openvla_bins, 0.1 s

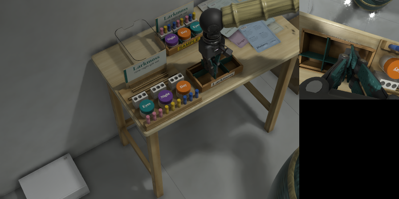R 231 -120 1608, 10 62 78, -86 44 -25, 2. Camera 1324, -6 -58 -81

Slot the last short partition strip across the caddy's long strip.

129 129 128 133 127 130 0
